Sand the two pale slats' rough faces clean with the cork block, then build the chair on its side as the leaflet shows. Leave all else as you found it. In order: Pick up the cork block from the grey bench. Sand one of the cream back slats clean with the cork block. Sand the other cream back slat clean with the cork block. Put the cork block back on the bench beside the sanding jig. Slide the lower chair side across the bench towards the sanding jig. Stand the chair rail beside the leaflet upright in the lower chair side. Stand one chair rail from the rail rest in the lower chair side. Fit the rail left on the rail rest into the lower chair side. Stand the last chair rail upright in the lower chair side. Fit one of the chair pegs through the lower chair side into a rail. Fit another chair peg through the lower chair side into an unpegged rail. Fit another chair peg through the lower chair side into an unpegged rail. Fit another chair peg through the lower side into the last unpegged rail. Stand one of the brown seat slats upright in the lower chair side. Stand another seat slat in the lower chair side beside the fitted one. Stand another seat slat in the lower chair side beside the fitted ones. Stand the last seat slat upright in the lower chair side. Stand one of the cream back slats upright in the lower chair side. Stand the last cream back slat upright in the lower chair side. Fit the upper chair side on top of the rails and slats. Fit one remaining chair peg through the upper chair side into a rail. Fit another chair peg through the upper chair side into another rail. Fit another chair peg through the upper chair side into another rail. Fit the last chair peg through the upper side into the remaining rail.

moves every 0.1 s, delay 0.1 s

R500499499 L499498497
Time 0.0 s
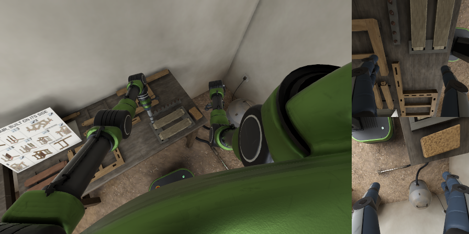C565 R565730366500600500460500592126t500425646i512574647m488574647e550650299 L457712360500600500540500408126t500575645i512426647m488426647e448618298 E477564

E510497
E536489
R499499498 E569480
E595472
E604470
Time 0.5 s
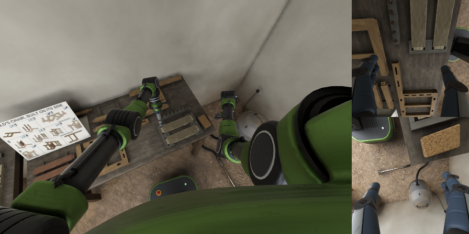C561 R592731347500600500481500598126t500425646i512574647m488574647e563652285 L485713366500600500519500402126t500575645i512426647m488426647e463620307 E490560

E590473
E559483
hold
hold
hold
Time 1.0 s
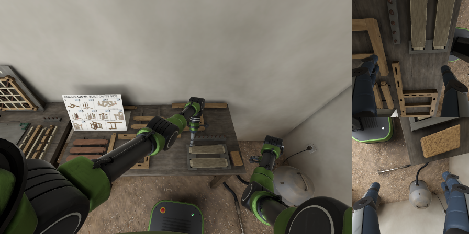C555 R623733312500600500513500599126t500425646i512574647m488574647e576653262 L528714363500600500487500401126t500575645i512426647m488426647e488621314 E508555

hold
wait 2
L483502505503496498500
L467505512506493497500
L450507516508490496500
L442506517509488496500
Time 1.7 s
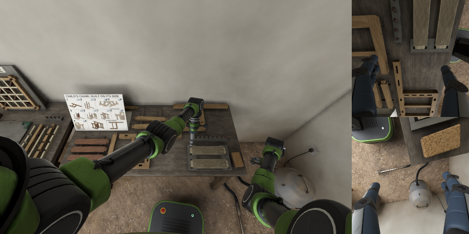C555 R623733311500600500513500599126t500425646i512574647m488574647e576653262 L522716365502600504492504400126t500575645i512426647m488426647e479631309 E508555

L438506516510487496500
L437505514511487496500
L436503512511487497500
L436502509511487497500
L435500506511487497500
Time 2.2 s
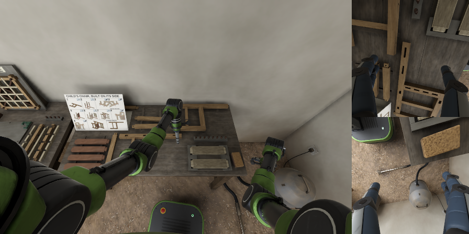C555 R624733311500600500513500599126t500425646i512574647m488574647e577653262 L497718372505598519511518402126t500575645i512426647m488426647e463645297 E508555

L435499503511487497500
L435496500511487497500
L435494497511487498500
L436492494511487498500
L437491492511487499500
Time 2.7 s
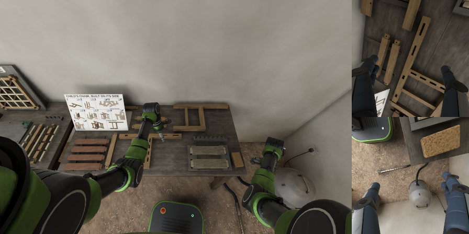C555 R624733311500600500513500599126t500425646i512574647m488574647e577653262 L470717374505594535530532410126t500575645i512426647m488426647e451653283 E508555

L450492492509490499500
L470495495
hold
hold
hold
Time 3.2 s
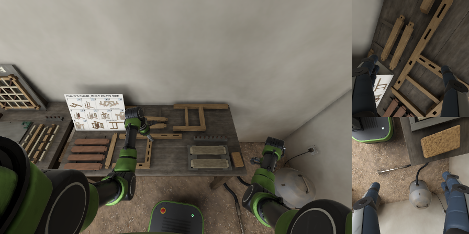C555 R624733312500600500513500599126t500425646i512574647m488574647e577653263 L454714372502590544540540417126t500575645i512426647m488426647e448656276 E508555

hold
hold
hold
L499499497
hold
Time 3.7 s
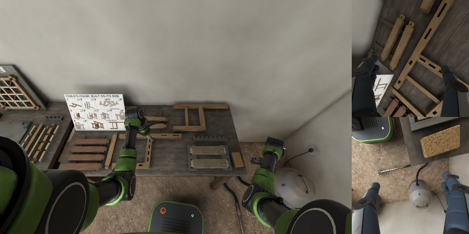C555 R624733311500600500513500599126t500425646i512574647m488574647e577653262 L454714372501590544539540417126t500575645i512426647m488426647e447656276 E508555

L499499498
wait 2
R500500499 L499500499
R500505499e501505501 L499505499e500505501
R500513499e501514501 L499513499e500514501
R499522499e501522501 L499523499e500522501
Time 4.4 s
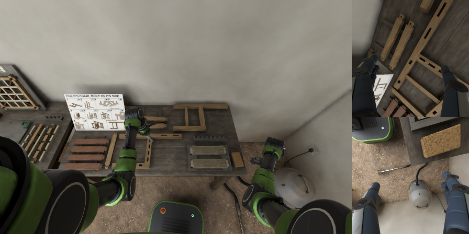C555 R624733311500600500513500599126t500425646i512574647m488574647e577653263 L454714372501590544539540417126t500575645i512426647m488426647e447656275 E508555

R499529499e501525502 L500530499e500526501
R499530500e501526502 L500531499e500526501
R500530500e501526502 L500530499e500526501
R500526499e501526501 L499526499e500527501
R500520499e499527499 L499520499e500526501
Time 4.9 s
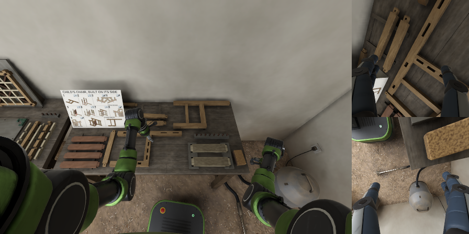C555 R624735311500600500513500599126t500425646i512574647m488574647e577653263 L454716372501590544539540417126t500575645i512426647m488426647e447656275 E508555

R499511499e499519499 L499511499e500518501
R499504499
hold
hold
R521496502502505498500t500504500i500496500m500496500
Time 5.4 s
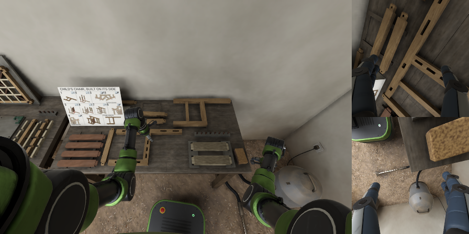C555 R624733311500600500513500599126t500425646i512574647m488574647e577653262 L454714372501590544539540417126t500575645i512426647m488426647e447656275 E508555

R542491505504510497500t500512500i500488500m500488500
R559486508506515496500
R562485508507518496500t500511499i500490499m500490499
R560485509507520496500t500511499i500490499m500490499
R555485510507521496500t500511500i500489500m500489500
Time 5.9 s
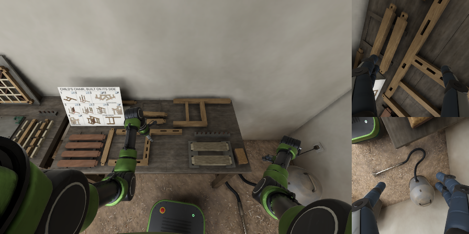C555 R645728315505600507533492594099t500441645i512558647m488558647e589647269 L454714372501590544539540417126t500575645i512426647m488426647e447656275 E508555

R547486511506522497500t500512500i500488500m500488500
R539487511506522497500t500502500i500499500m500499500
R528489512505523498500t500510500i500493500m500493500
R520490512504523499500t500503500i500496500m500496500
R509492512504523500500t500505500i500495500m500495500
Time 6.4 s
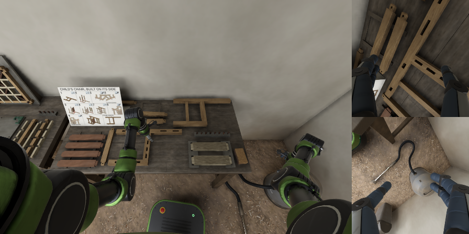C555 R662724320512599512561483577075t500454646i512547647m488547647e603637275 L454714372501590544539540417126t500575645i512426647m488426647e447656275 E508555

R501494512503523501500t500505500i500496500m500496500
R490496512503523501500t500517498i500487499m500487499
R482496513502523502500t500505500i500496500m500496500
R471498513501523503500t500496500i500501500m500501500
R463499513500523504500t500491501
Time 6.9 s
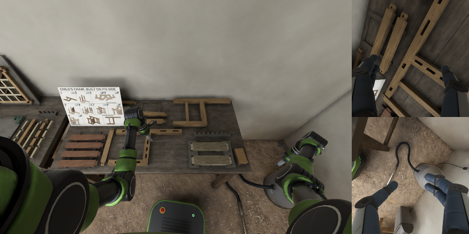C555 R658722326514598511584483551061t500462645i512540646m488540646e603637276 L454714372501590544539540417126t500575645i512426647m488426647e447656275 E508555

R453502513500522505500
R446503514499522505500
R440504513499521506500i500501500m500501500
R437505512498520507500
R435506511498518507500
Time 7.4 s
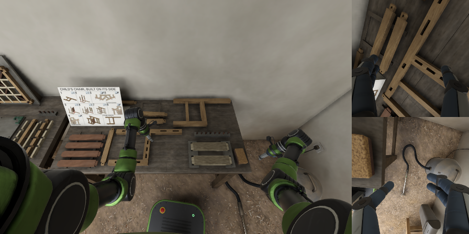C555 R636724332509599505597490522069t500456646i512542646m488542646e590645272 L454714372501590544539540417126t500575645i512426647m488426647e447656275 E508555

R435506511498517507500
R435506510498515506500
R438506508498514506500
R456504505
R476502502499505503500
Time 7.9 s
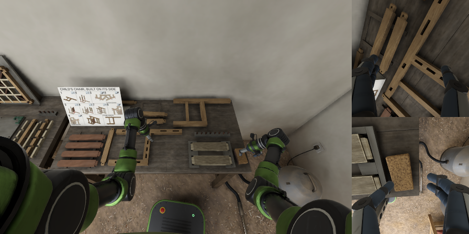C555 R610727336501600500600499501069t500456646i512543646m488543646e579651267 L454714372501590544539540417126t500575645i512426647m488426647e447656275 E508555

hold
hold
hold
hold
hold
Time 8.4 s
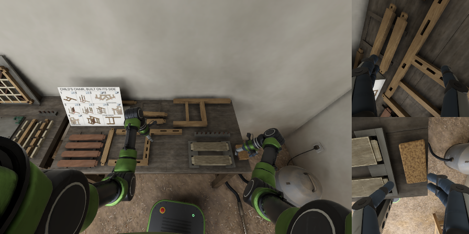C555 R608727336500600499600500499069t500456646i512543646m488543646e578651267 L454714372501590544539540417126t500575645i512426647m488426647e447656275 E508555

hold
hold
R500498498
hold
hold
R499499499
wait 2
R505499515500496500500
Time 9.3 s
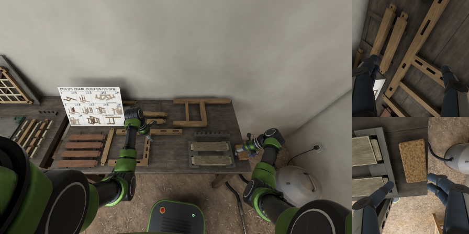C555 R608727336500600499600500500069t500456646i512543646m488543646e578651266 L454714372501590544539540417126t500575645i512426647m488426647e447656275 E508555

R511499529500493500500
R511499529501493500500
hold
hold
hold
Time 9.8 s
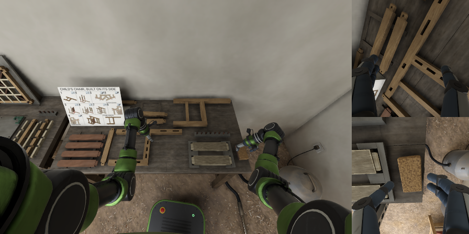C555 R611727344500600500600500506069t500456646i512543646m488543646e583646275 L454714372501590544539540417126t500575645i512426647m488426647e447656275 E508555

hold
hold
R500505499
R501512499
R501518499
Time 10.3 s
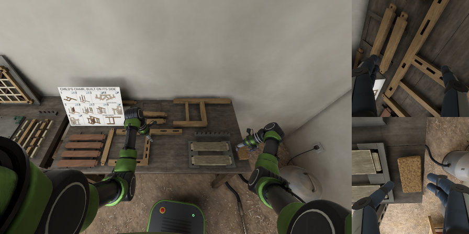C555 R611728344500600500600500506069t500456646i512543646m488543646e584646276 L454714372501590544539540417126t500575645i512426647m488426647e447656275 E508555

R501520499t500504500i500496500m500496500
R500520498t500505500i500495500m500495500
R500519498i500495500m500495500
R499513498t500505500i500495500m500495500
Rt500505500i500495500m500495500
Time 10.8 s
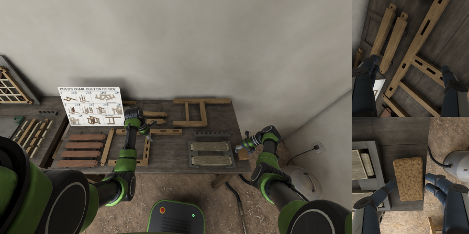C555 R611736344500600500600500506060t500461646i512538646m488538646e586643280 L454714372501590544539540417126t500575645i512426647m488426647e447656275 E508555

Rt500505500i500495500m500495500
Rt500500499i500495500m500495500
Rt500512498i500492499m500492499
Rt500525493i500483496m500483496
Rt500535488i500476494m500476494
Rt500532488i500475493m500475493
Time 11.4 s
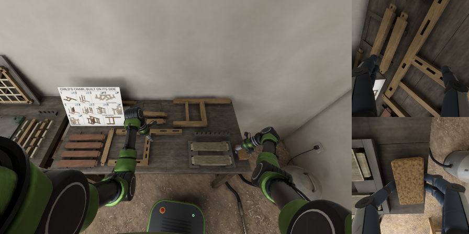C555 R611737344500600500600500506052t500465645i512534646m488534646e586643280 L454714372501590544539540417126t500575645i512426647m488426647e447656275 E508555

Rt500532489i500473493m500473493
R500499499
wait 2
R500489500
R498480499
R492476495
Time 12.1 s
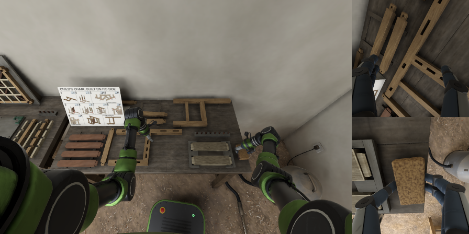C555 R611734344500600500600500506051t500466644i512534647m488534646e585644279 L454714372501590544539540417126t500575645i512426647m488426647e447656275 E508555

R483478488499501500500
R468485478500502500500
R454492470500503500500
R446498465500504500500
R449501466500504500500
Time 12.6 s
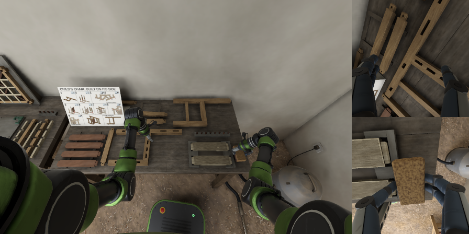C555 R598729335500600500600500503051t500466644i512534647m488534646e573654263 L454714372501590544539540417126t500575645i512426647m488426647e447656275 E508555

R464504476500503500500
R481507487
R494506496
R499504499
hold
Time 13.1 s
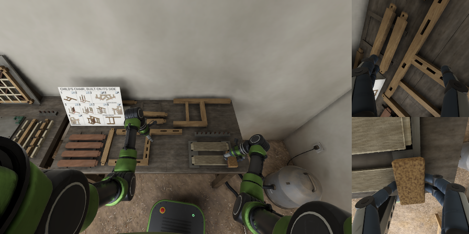C555 R589731330500600500600500501051t500466644i512534647m488534646e567656255 L454714372501590544539540417126t500575645i512426647m488426647e447656275 E508555

hold
hold
hold
R500501499
R499503499
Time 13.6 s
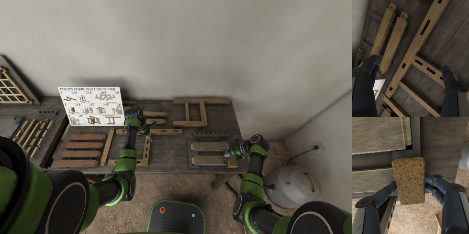C555 R589731330500600500600500501051t500466644i512534647m488534646e567656255 L454714372501590544539540417126t500575645i512426647m488426647e448656275 E508555

R493505499500500501500
R483505499
R468505499
R454505498
R442504498
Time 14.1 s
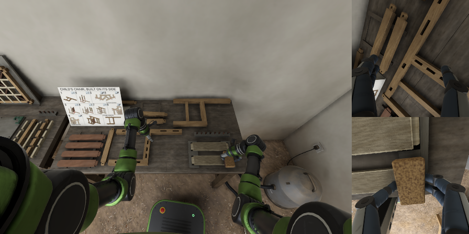C555 R581732330501600500600499501051t500467644i512535646m488535646e564657253 L454714372501590544539540417126t500575645i512426647m488426647e447656276 E508555

R434504497500500501500
R430504497
R429504497
R429504497
R430504497
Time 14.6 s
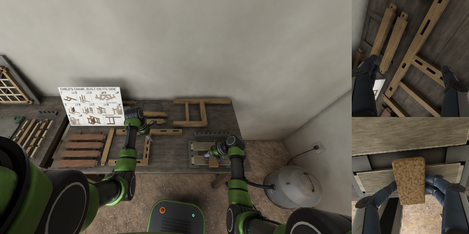C555 R554732330501600500600499501051t500467644i512535646m488535646e559658247 L454714372501590544539540417126t500575645i512426647m488426647e448656276 E508555

R434503497
R440503496
R452504497
R466504497
R487503497
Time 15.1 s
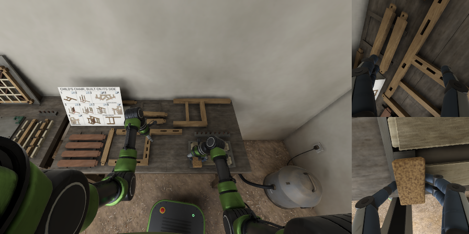C555 R532732330501600500600499501051t500467644i512535646m488535646e557658246 L454714372501590544539540417126t500575645i512426647m488426647e448656276 E508555

R506503497
R526504498
R543504498
R557504498
R566504498
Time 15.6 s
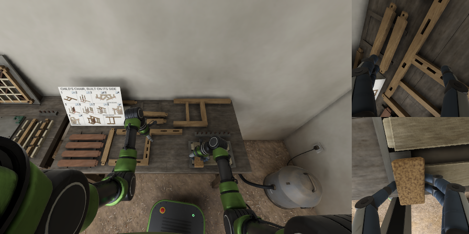C555 R542732330500600501600500501051t500466644i512534646m488534646e558658245 L454714372502590544540540417126t500575645i512426647m488426647e448656276 E508555

R570504498
R571504498
R570504498
R570504498
R566504498
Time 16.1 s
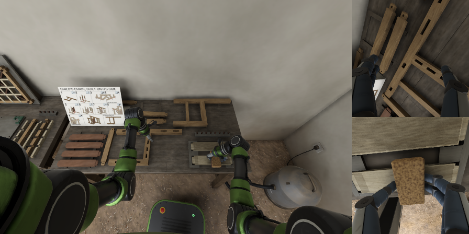C555 R570732330500600501600500501051t500466644i512534646m488534646e562658250 L454714372502590544540540417126t500575645i512426647m488426647e448656276 E508555

R561504498
R548504498
R535504498
R514504497
R495504498
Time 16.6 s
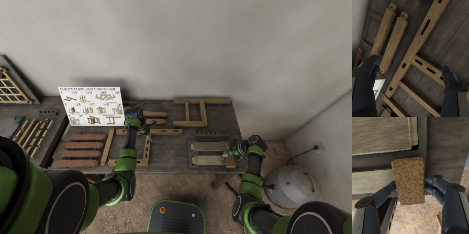C555 R588732330499600501600501501051t500466644i512534646m488534646e567656255 L454714372502590544539540417126t500575645i512426647m488426647e448656276 E508555

R474503498
R457504498
R442504497
R434504497
R430503497t500531490i500473492m500473492
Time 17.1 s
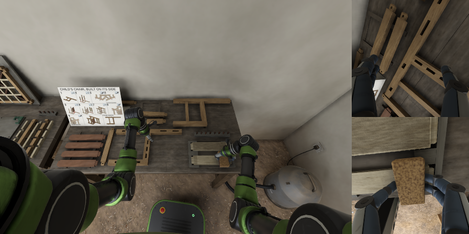C555 R568732330501600500600499501051t500466644i512534646m488534646e562658250 L454714372501590544539540417126t500575645i512426647m488426647e447656276 E508555

R429503497
R429504497
R431504497
R435504497
R440504497
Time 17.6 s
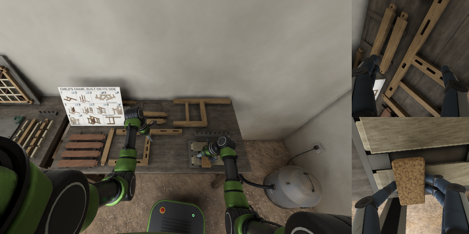C555 R543732330501600500600499501051t500466644i512534646m488534646e558658245 L454714372501590544539540417126t500575645i512426647m488426647e447656276 E508555

R452504497
R466503497
R486503497
R505504498
R526504498
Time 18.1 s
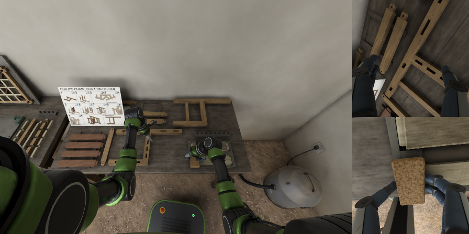C555 R532732330500600500600500501051t500465644i512533646m488533646e557658245 L454714372501590544539540417126t500575645i512426647m488426647e448656276 E508555

R543504498
R558504498
R566504498
R570504498
R571504498
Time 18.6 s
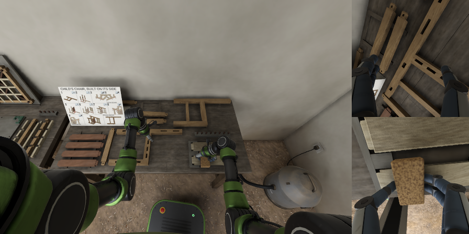C555 R553732330499600501600501501051t500465644i512533645m488533645e559658246 L454714372502590544540540417126t500575645i512426647m488426647e448656276 E508555

R570504498
R570504498
R566504498
R561504498
R548504498
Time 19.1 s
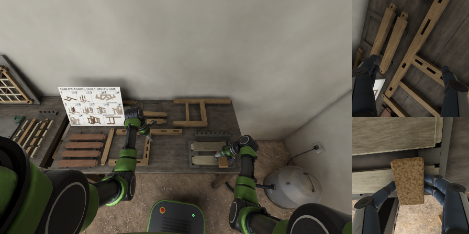C555 R583732330499600501600501501051t500465644i512533645m488533645e565657253 L454714372502590544540540417126t500575645i512426647m488426647e448656276 E508555

R536504498
R521504498
R511504498
hold
hold
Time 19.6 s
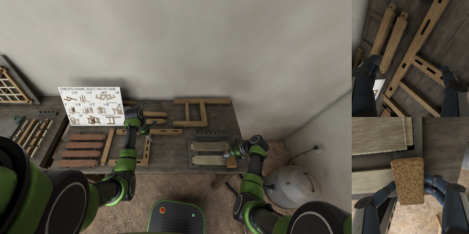C555 R589732330499600501600501501051t500465644i512533645m488533645e568656256 L454714372502590544540540417126t500575645i512426647m488426647e448656276 E508555

hold
R502498506
R503493516
R503492534
R502493549500500499500
R501497555
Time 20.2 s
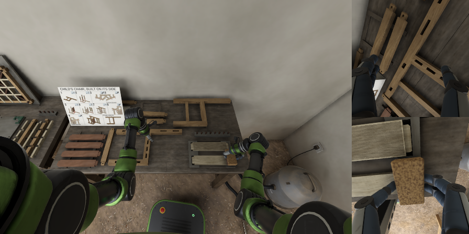C555 R589731339500600500600500501051t500465644i512533645m488533645e570654264 L454714372501590544539540417126t500575645i512426647m488426647e447656276 E508555

R500500552
R500503535
R500505518
R500505504
L500499498
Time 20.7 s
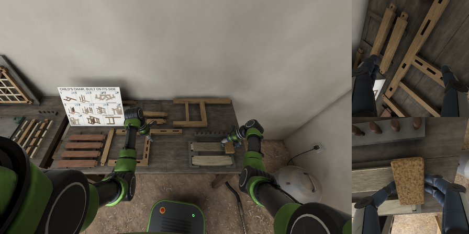C555 R590732353500600499600500501051t500465644i512533645m488533645e575647278 L454714371501590544539540417126t500575645i512426647m488426647e447656275 E508555

hold
hold
hold
hold
R500502498
